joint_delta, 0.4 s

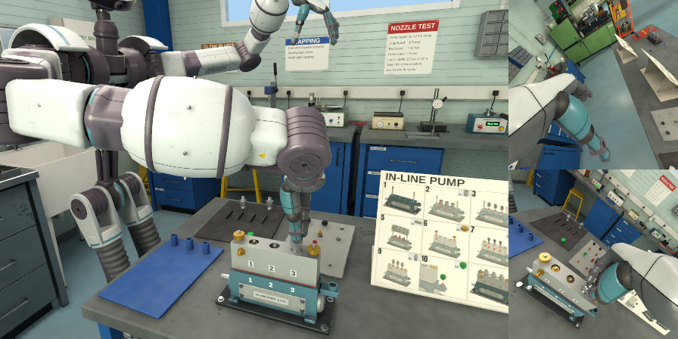R joints 93 46 -94 73 125 -70 -80, 739 -255 209, 1 0 -100, -12 99 0, 7, tips 22 45 153, 34 73 155, 9 73 154. L joints 106 61 -58 106 71 -105 52, 637 370 632, -1 0 -100, -96 -27 1, 119, tips 21 14 152, 30 -130 154, 6 -130 154. Torso joints 558. Base. Camera 873 -817 540, -36 88 -32, 93 37 -3

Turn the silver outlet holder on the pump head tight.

R510367490332468190085501t500499500i499499500m500500501 L502500501501501499500500 B500500500
